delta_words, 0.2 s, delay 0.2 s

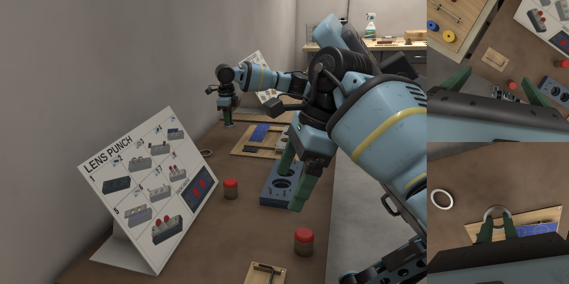R 30 478 1278, 2 100 2, 35 -2 94, 22. L 113 311 500, -34 94 2, 2 -1 100, 110. Base. Camera 556, -3 40 92, 100 7 0

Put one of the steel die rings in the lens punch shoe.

R right 31 down 1 near 92 tipnear 1 tipright 1 open 2 L right 0
